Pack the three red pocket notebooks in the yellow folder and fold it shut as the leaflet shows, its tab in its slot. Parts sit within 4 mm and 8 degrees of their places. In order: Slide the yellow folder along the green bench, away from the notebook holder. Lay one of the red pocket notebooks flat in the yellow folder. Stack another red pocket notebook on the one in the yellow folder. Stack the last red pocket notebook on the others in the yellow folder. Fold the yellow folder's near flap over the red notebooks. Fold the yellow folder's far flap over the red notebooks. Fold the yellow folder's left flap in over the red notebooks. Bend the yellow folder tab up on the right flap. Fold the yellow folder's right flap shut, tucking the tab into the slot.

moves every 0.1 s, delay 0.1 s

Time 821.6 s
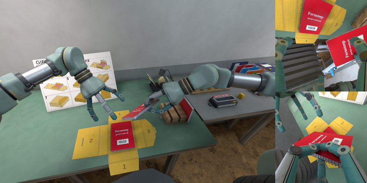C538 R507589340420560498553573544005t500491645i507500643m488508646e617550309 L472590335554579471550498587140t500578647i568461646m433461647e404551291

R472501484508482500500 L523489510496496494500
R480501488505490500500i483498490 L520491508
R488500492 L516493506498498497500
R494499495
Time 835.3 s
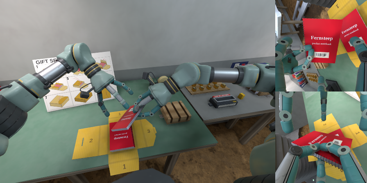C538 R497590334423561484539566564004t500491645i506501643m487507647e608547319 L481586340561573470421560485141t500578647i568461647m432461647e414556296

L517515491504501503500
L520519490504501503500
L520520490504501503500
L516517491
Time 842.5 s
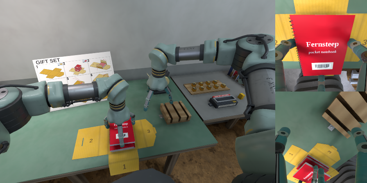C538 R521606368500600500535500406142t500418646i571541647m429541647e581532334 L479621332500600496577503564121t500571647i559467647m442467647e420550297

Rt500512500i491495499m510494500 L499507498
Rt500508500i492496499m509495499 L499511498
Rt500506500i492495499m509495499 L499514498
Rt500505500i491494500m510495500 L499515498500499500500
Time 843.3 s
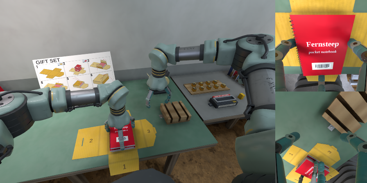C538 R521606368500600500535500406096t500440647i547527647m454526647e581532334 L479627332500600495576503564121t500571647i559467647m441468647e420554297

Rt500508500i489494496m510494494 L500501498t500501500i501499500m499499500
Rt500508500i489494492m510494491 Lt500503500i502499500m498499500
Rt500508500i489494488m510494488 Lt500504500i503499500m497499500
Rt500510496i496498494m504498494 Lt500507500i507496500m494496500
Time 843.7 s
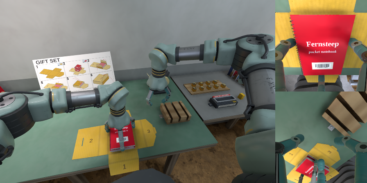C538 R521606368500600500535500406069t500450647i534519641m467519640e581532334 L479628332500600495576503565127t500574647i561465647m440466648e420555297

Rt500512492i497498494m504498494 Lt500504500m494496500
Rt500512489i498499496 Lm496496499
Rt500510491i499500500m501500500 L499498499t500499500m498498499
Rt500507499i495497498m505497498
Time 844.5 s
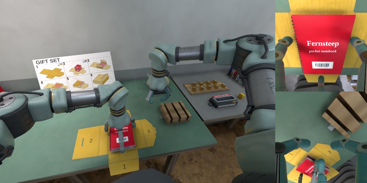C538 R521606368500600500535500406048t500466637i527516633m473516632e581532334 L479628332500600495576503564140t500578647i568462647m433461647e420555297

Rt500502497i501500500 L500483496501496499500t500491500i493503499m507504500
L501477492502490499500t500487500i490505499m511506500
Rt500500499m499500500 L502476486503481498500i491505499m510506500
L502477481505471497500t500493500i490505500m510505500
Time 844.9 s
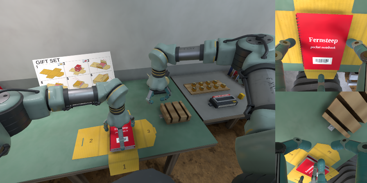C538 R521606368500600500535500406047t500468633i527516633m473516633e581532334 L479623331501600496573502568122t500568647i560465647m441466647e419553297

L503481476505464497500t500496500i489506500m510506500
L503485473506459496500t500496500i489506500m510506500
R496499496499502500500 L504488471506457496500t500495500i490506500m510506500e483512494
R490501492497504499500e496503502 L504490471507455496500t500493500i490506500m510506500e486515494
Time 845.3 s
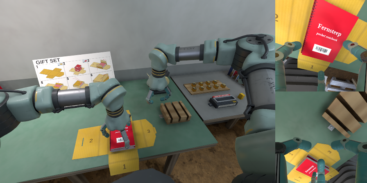C538 R521606368500600500535500406048t500468632i528516633m472516633e581532334 L480618325504600503544495590100t500562647i548472646m452472647e414552295

R480503486494507499500e480504509 L504493471507455495500t500492500i490506500m510505500
R469505479491511499500e471503512 L504495471507455495500t500491500i496503500m504502500
R460507474489514499500 L504498471507455495500t500491500i496502500m504502500
R454509470487516499500 L505501471507455496500t500491500i498501500
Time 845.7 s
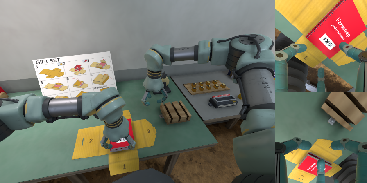C538 R515608364500600493527494404048t500468632i528516633m472516633e577533336 L481616317505599513499487599080t500552647i540477647m461477647e410556294

R452509468486517498500 L505503471507455496500t500500499
R452510468486517498500 L506506472507455496500t500497500i492504499m508504499
R452510467486518499500 L506508472507455495500t500499500i499500500m501501500e516512505
R452510467486518499500 L505511472507455495500t500494500i495503499m505503499e518505506
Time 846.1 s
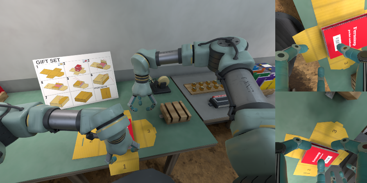C538 R501611355500598479510480403048t500468632i528516633m472516633e566535340 L483617309501598522454481587070t500547646i535480646m465480646e412561294

R453510468486517499500 L505514473506458496500t500497500i503499500m497498500e520495508
R455511469487516499500 L504517476505463496500e521494507
R461514473488514499500 L503519481504471497500t500499500e518495506
R470518479491511499500 L501519488503481498500e512500503
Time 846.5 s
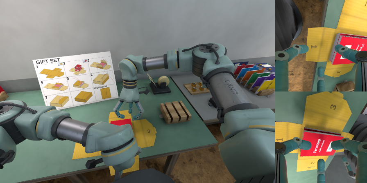C538 R487614345496594466492466406048t500468632i528516633m472516633e555541343 L484622301495596527421479558069t500544646i536479646m464479646e418561297

R480519485494508500500 L500515492e506500502
R489518492 L500511496
R495514495 L500506498500498500500
hold
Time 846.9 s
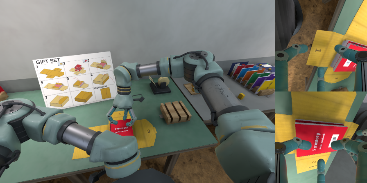C538 R480620341493591460484459410048t500468632i528516633m472516633e550547344 L484627299492596528414479547070t500543646i537479646m463478646e422560298

R499502498500500500500
hold
hold
hold
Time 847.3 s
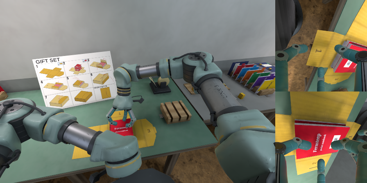C538 R480621341493591460484459410048t500468632i528516633m472516633e549548344 L484627299492596528414479547070t500543646i537479646m463478646e422560298

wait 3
L500499499
hold
hold
R500501499 L500500499
R500504499 L500501499
R500507499 L500504500
R500510498 L499507500
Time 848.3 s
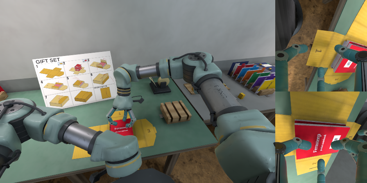C538 R480621341493591460484459410048t500468632i528516633m472516633e549549344 L484627299492596528414479547070t500543646i537479646m463478646e422560298

R499509498 L499510501
R499508498 L498512502e498506498
R499505499 L498512504e497501499
L498509506e498498499
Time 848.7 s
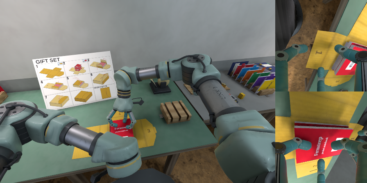C538 R480624341493591460484459410048t500469632i528516633m472516633e549550344 L484630300492596528414479547070t500543646i537479646m463478646e422562298

Rt500499501 L498505509e497497499
Rt500498501 L498500510t500496500i497502500m503502500e494497499
R500503498t500497502 L497495511t500488500i490505500m510506500e494494499
L497491510t500488500i490505500
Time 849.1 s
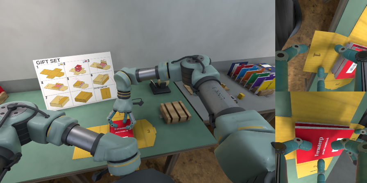C538 R480625341493592461484460410047t500470632i528516633m472516633e548551344 L484633303492596528414479547069t500542647i537479646m463479646e421562298

L497487508t500488500i501499500m510506500
Rt500496502 L498484506t500488500m510506500
L498481505t500488500i506497500m510506500
L497477506t500495500m509505500
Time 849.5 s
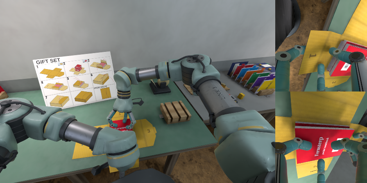C538 R480625341493592461484461409047t500469632i528516633m472516633e548551344 L483630306492596528414479547048t500527647i534480646m475485646e420559298

Rt500496502 L497474509t500496500m504503500
Rt500495502 L496473511i498501500m501501500
L496474515t500495498i493504499m503502498
Rt500495502 L495476518t500493497i489507498m508504496
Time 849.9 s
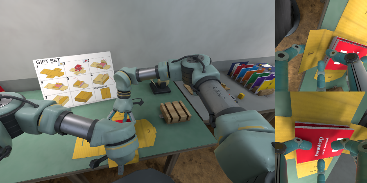C538 R480625341493592461484461409047t500469633i528516633m472516633e548551344 L482623308492596528414479547039t500520647i537478647m482490647e419554298

Rt500495502 L494479521501500499500t500492496i487508497m510506495
Rt500495502 L493482523
L493487523503501498500t500494498i491505497m507504497
Rt500495502 L492491523504501497500i494504498
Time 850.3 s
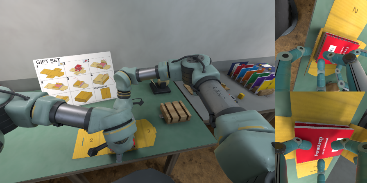C538 R480625341493592461484461409048t500469633i528516633m472516633e549551345 L481617314492596528414479547019t500512643i526485645m491495642e416550297

L490495520506501496500t500496500i495503499
L488499518507501494500t500497500m503502500
L486503514509501493500t500497500i497502500
Rt500495502 L484506511509502492500t500499501i501500501m500500502
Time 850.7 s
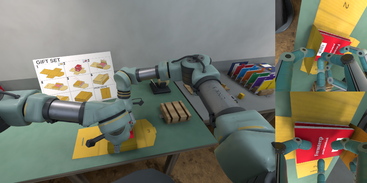C538 R480625341493592461484461409048t500468633i528516633m472516633e548551344 L479615321496594533414480546010t500508643i520488643m494496641e412550295

L482509508510502492500t500511504i496503504m489494505
Rt500496502 L482511505509502491500t500510503i494504503
L483513504509501491500t500509502i494505503
Rt500498502 L485514502507501492500i496505501m496498501
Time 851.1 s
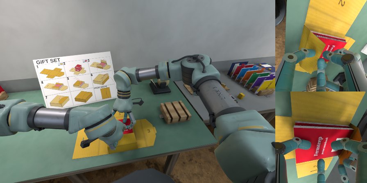C538 R480625341493592462484461409049t500467634i528516633m472516633e549550345 L474617325505591542413483546018t500515646i518488647m487492646e403555291

L489513501506501494500t500502500
L493512500504501496500i501503501
Rt500499502 L497509498
L499506498i504500501
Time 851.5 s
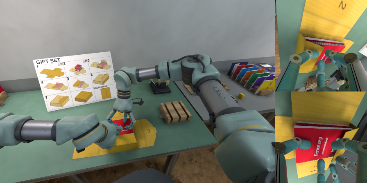C538 R480625341493592462484461409049t500467634i528516633m472516633e549550344 L471621325512587548412487546019t500519646i512492647m484490647e395562286

R501501497t500499501 L500504497i505499500
R500499498 L500502497i506499500
R499496502500498500500 Li507498501
R498493509502496500500 Li508497502
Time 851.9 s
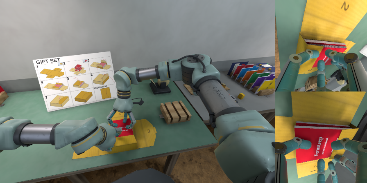C538 R480625341493592462484461409048t500468635i528516633m472516633e549550344 L471623325513587548412487546019t500519646i512493646m483490647e394564285

R496493520507491500500
R494493531511488500500t500500499 Li509496503
R491497539515484500500t500501498 Li509496503
R490500544518483500500 Li510496503
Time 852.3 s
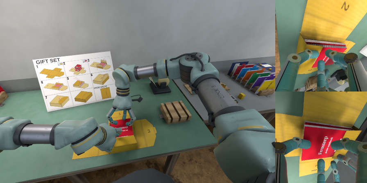C538 R479623346495594466490465407049t500467635i528516633m472516633e546548344 L471622325513587548412487546020t500519646i513493646m483490647e395564285

R490504546519482500500t500501498 Li510496503
R491506545518483500500 Li510496503
R493512540515485500500 Li510496503
R494518533511489500500 L500501498i510496503
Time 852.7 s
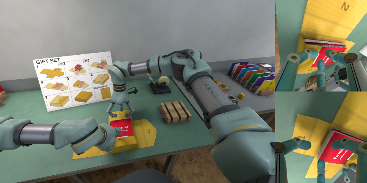C538 R477625360500598483508483402048t500468633i528516633m472516633e539546344 L471622325513587548412487546021t500519646i514492646m483490647e395563285

R496523524507493500500 Li511496503
R497524515 Li511496503
R498519508
R499513503 Li511496503
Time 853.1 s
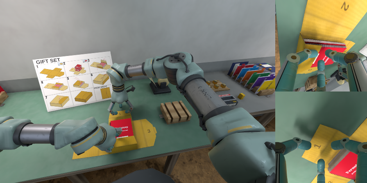C538 R475631370501600492517492402048t500468632i528516633m472516633e534549343 L471622325513587548412487546021t500519646i515491646m483490647e395563285

R499507500
Li511495503
hold
Li512495503
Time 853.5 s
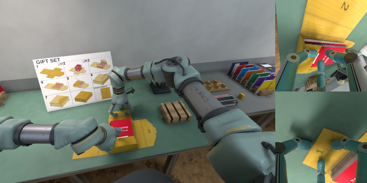C538 R475635371501600492518492402048t500468632i528516633m472516633e533552343 L471622325513587548412487546022t500519646i516491646m483490647e395563285

hold
hold
hold
R500499498
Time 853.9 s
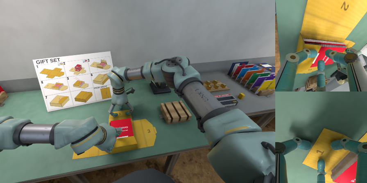C538 R475635371501600493518492402048t500468632i528516633m472516633e533552343 L471622325513587548412487546022t500519646i516490646m483490647e395563285

R500500498 Li511496504
R501502497
R501503497
R501503495
R501502494
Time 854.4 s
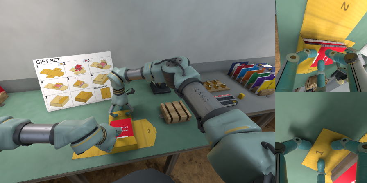C538 R475636371501600493518492402048t500468632i528516633m472516633e533552343 L471622325513587548412487546022t500519646i516491646m483490647e395563285

R501501493t500500501
R501500493
R501500494500500500500 Li512496504
R501500495
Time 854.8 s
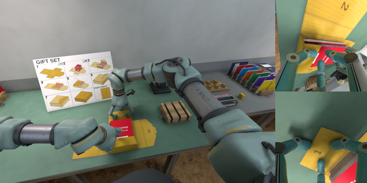C538 R475636369501600493518493402048t500468632i528516633m472516633e534552344 L471622325513587548412487546022t500519646i516491646m483490647e395563285

R501500496t500500501
R501498496498500500500
R501495497496500499500
R501490497493500499500
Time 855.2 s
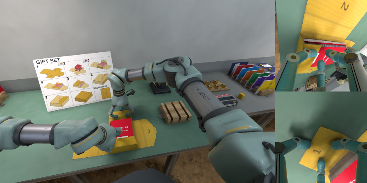C538 R475636369501600493518493402049t500467633i528516633m472516633e534552344 L471622325513587548412487546022t500519646i516491647m483490647e395563285

R500485498491500498500
R500480497489500498500t500503499
R500477496488500498500t500503498
R500475494488500498500
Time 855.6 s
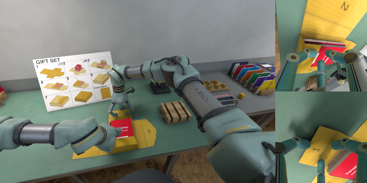C538 R475632368503599484518484403049t500466634i528516633m472516633e532551343 L471622324513587548412487546022t500519646i516491647m483490647e395563285

R501475491490500498500
R501474487493500498500t500504498
R502475483496500499500
R504476478t500504499
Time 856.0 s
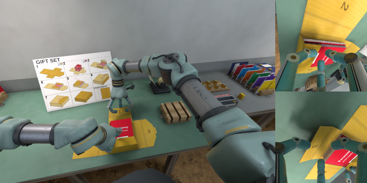C538 R476624366505597474517474405049t500467633i528516633m472516633e529548342 L471622324513587548412487546022t500519646i516491647m483490647e395563285

R505479474t500503500
R506481470t500503501
R506485469t500501501 Li512495504
R505487469t500499500
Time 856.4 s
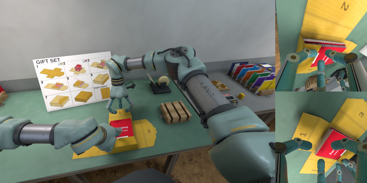C538 R477618359505596473517473405047t500470633i528516633m472516633e534543343 L471622325513587548412487547022t500519646i516491647m483490647e395563285

R505493472t500498500
R505497475
R505502479499498501500
R506505481499495503500
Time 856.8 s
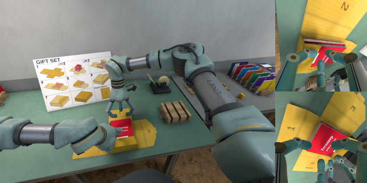C538 R478616351505596473517473405048t500469633i528516633m472516633e539541343 L471622325513587548412487547022t500519646i516491647m483490647e395563285

R508507483499491505500
R512508483499487506500
R515507484499484508500
R518507485499482509500
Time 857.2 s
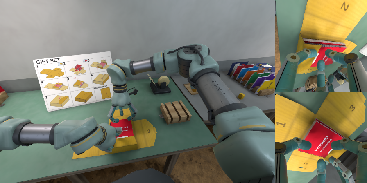C538 R481618346503596473527473408048t500468633i528516633m472516633e544542344 L471622325513587548412487547022t500519646i516490647m483490647e395563285

R520507488499480510500
R521508491499479510500
R520508495499479510500
R518508497500480510500
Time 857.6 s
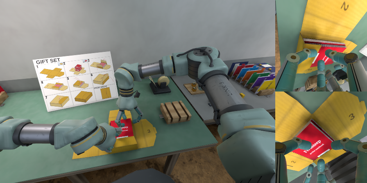C538 R487621343499596472548476416048t500468633i528516633m472516633e552544344 L471622325513587548412487547022t500519646i516491647m483490647e395563285

R514507499500483509500
R511505499500487507500
R506503500500492504500
R503501499
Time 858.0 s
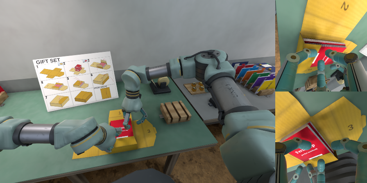C538 R491623342495596471564481426048t500468633i528516633m472516633e559546343 L471622325513587548412487547022t500519646i516491647m483490647e394563285

hold
hold
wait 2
R498496502500502499500
R495494507501504498500
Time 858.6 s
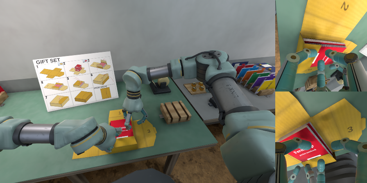C538 R491624343495596471566482427048t500468633i528516633m472516633e560547343 L471622325513587548412487547022t500519646i516491647m483490647e394563285

R488493518501510495500
R481493529502516493500
R473495542503522490500
R468497550504526488500
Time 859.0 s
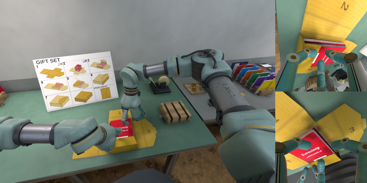C538 R488622348496596472557479420048t500468633i528516633m472516633e556546343 L471622325513587548412487546022t500519646i516491647m483490647e394563285

R466501553504528487500
R468505551504527488500
R474512541503523490500
R481518529502517493500
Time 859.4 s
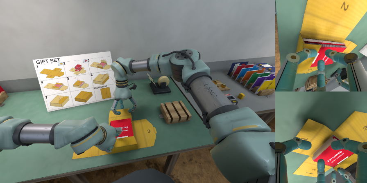C538 R479623364502597476530476407048t500468633i528516633m472516633e539546344 L471622325513587548412487546022t500519646i516490647m483490647e395563285

R489524517501510495500
R495527507
R499523501501502499500
R501517496
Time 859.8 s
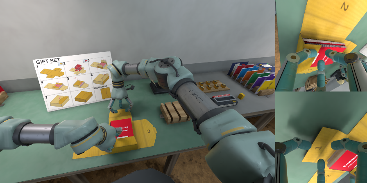C538 R475630370504597476517475405048t500468633i528516633m472516633e526552342 L471622325513587548412487546022t500519646i516490647m483490647e395563285

R501509493
R502504489
R502501487
R503499485
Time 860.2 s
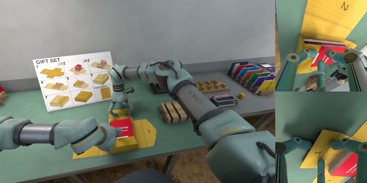C538 R475634369504597476517476404048t500468633i528516633m472516633e527555342 L471622325513587548412487547022t500519646i516490647m483490647e395563285

R502498487
R502496489499500500500
R501493493498500500500
R501490495497500500500
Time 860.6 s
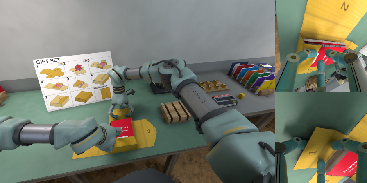C538 R476634365504597476517476404048t500468633i528516633m472516633e530554343 L471622325513587548412487547022t500519646i516490647m483490647e395563285

R501485495497500499500
R501482494
R502478490498500499500 Li513495503
R502476486
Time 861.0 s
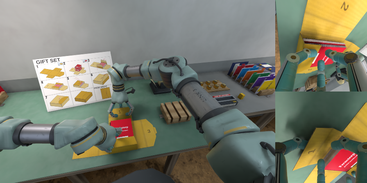C538 R476630364505596474517473405048t500468633i528516633m472516633e530552343 L471622325513587548412487547022t500519646i516490647m483490647e395563285

R503476481
R504477477
R505479474 Li512496504
R505482473
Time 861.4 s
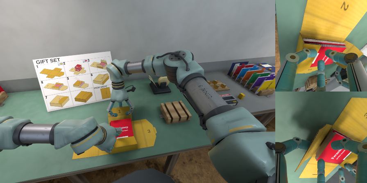C538 R477623359505596473517472405048t500468633i528516633m472516633e534547343 L471622325513587548412487547023t500519646i517490646m483490647e395563285

R505486472e513488500
R505490473500499501500e512490500
R506493474500497502500
R508496476499494503500
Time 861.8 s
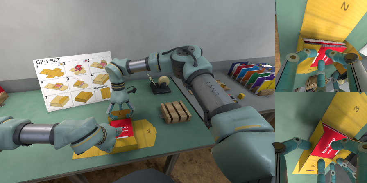C538 R478619351505596473517473405048t500468633i528516633m472516633e539543343 L471622325513587548412487547023t500519646i517490647m483490647e395563285

R510499479499490505500t500501499
R513501482499487506500
R515503485499483508500
R518504487499481509500
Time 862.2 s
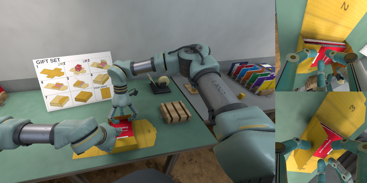C538 R481619345503596473528473408048t500468633i528516633m472516633e544542343 L471622325513587548412487547022t500519646i517490646m483490647e395563285

R519506490499480510500 Li512496504
R520507493499480510500
R520508496499480510500
R518508498499481509500
